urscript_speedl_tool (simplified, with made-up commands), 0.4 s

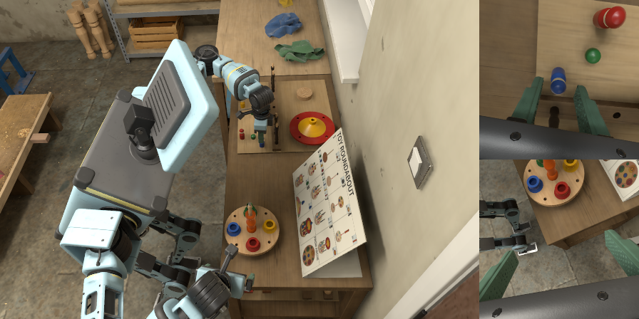R -87 935 362, 12 84 53, 97 1 -23, 110. L 19 1119 1006, -1 100 0, 13 0 99, 40. Base. Camera 1190, -5 78 62, 100 6 0

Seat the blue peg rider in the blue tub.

right: speedl(in_tool([0.000, 0.000, 0.000, 0.00, 0.00, 0.00]), a=5)
right: rq_move(0)
left: speedl(in_tool([0.001, -0.001, 0.080, 0.00, 0.00, 0.00]), a=5)
left: rq_move(163)
set_base([0.000, 0.000, 0.000])
